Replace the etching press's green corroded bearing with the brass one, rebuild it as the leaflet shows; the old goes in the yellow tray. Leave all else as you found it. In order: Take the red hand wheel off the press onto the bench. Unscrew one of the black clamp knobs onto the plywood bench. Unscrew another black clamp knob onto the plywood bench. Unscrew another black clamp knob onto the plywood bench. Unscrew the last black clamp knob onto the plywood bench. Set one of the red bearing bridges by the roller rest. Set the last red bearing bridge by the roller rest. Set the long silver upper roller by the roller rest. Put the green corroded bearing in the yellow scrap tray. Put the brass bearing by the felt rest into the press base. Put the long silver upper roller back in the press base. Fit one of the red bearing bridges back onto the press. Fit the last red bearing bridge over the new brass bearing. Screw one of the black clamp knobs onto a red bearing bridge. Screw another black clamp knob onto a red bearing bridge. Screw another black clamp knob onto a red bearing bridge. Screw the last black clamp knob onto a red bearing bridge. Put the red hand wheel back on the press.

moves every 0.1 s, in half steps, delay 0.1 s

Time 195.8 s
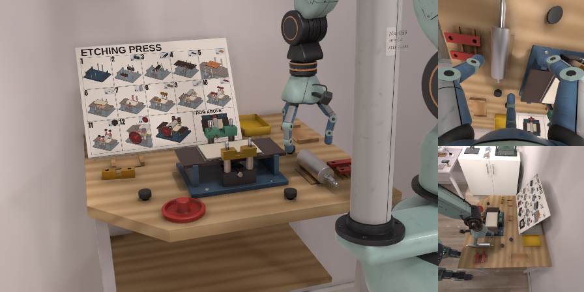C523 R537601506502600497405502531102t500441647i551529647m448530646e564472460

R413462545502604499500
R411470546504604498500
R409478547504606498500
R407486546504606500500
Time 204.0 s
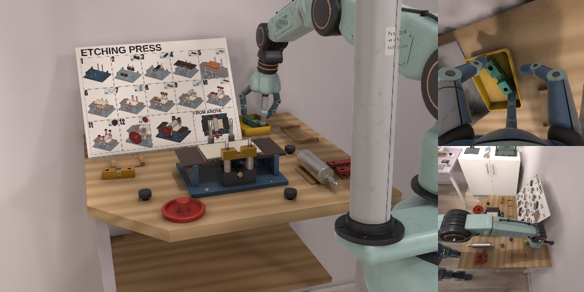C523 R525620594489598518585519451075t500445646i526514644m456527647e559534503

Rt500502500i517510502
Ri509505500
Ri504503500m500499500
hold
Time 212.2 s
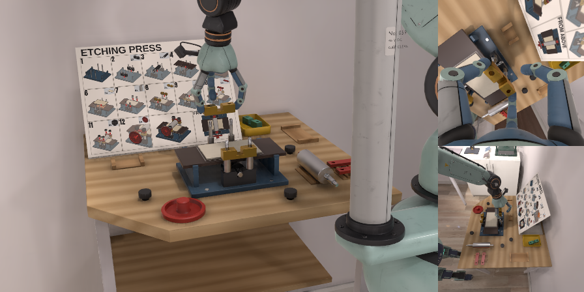C523 R493590527495598520572490569067t500452647i524514643m459528647e547481463

hold
hold
R498506501498502501500
R497514499498504501500
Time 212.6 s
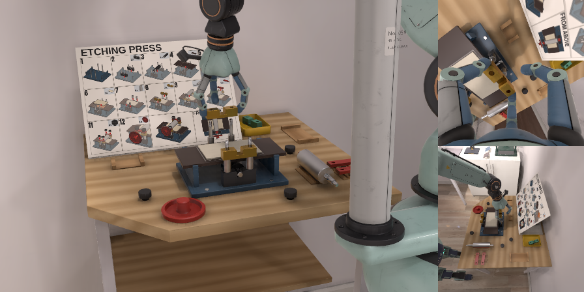C523 R493591527495598520572490569068t500452647i524514643m458527647e547481463

R499514498
R500512500500502500500
R500506500
hold
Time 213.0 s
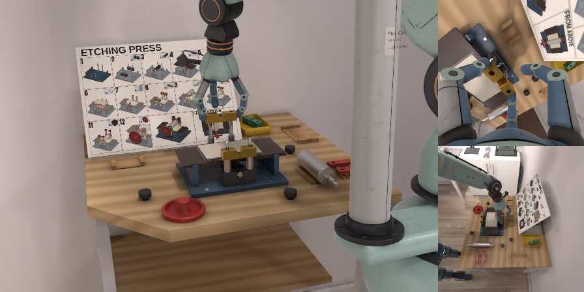C523 R493594527495598520573490567068t500452647i524514643m458527647e546483464

hold
R500510500
R500524500
R500534500
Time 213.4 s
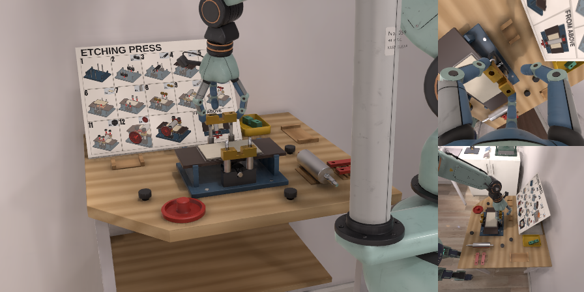C523 R493596527495598520573490567068t500452647i524514643m458527647e545484465

R500536500
R500530500
R502518499
R502508499
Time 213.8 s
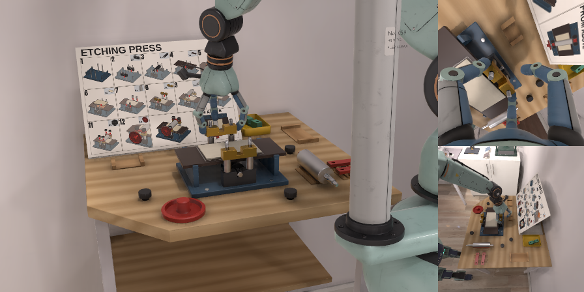C523 R493603527495598520573490567068t500452647i524514643m458527647e543486467

hold
hold
R500504500t500512498m512489498
Rt500504500m503495500
Rt500499500i501501500m499500500
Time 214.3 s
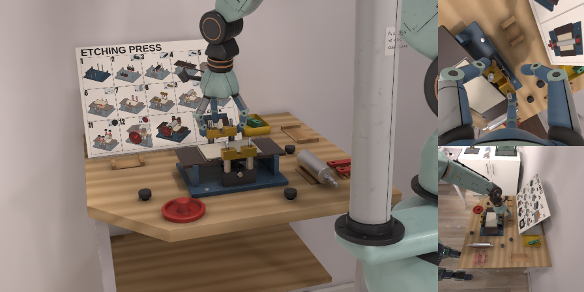C523 R493603527495598520573490567068t500452646i524514643m459528647e543487467

Rt500496500i503502500m497500500
Rt500495500i505503500m495501500
Rt500486500i523513503m487505500
Rt500489500i523513503m487504500
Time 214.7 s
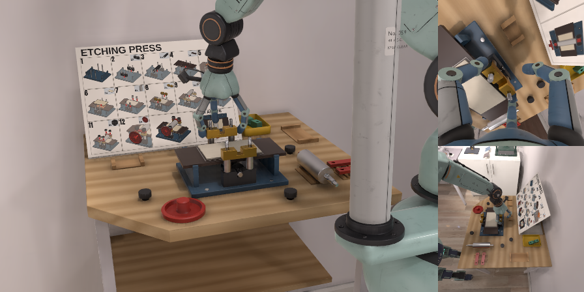C523 R493604527495598520573490567082t500445647i531518644m453530647e543487467

Rt500496500i519511502m494501500
Ri510505500m502497500
hold
hold
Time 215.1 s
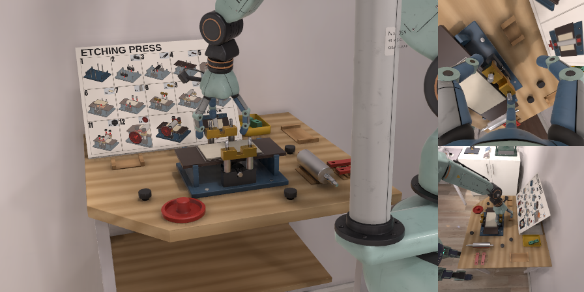C523 R493604527495598520573490567102t500440647i550529646m448530647e543487467

hold
R500486500
R502474499t500508500i494497500m505497500
R506472493t500514500i489494500m510494500
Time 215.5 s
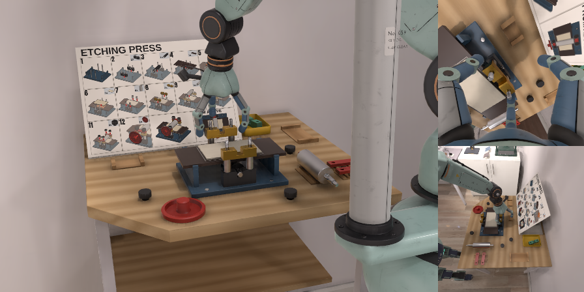C523 R493600527495598520573490567095t500445647i548528646m451528647e544485466

R512474483i489494500m510494500
R525472464i490495500m510494500
R539472446t500503500i496497500m504498500
R553472433498504501500t500504500i497498500m504498500
